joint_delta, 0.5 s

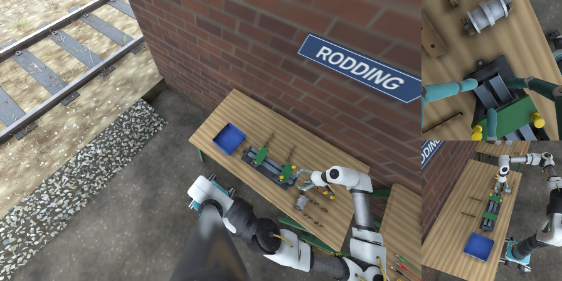R joints 69 77 -71 102 -93 89 85, 439 -382 178, -2 4 -100, -50 87 5, 51, tips 0 -31 199, 28 16 200, -28 16 200. Torso joints 470. Base. Camera 21 22 1119, 29 23 -93, 61 -79 -1

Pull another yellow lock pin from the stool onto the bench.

R537452495626519538674501t500500500i500500500m500500500 B500500500
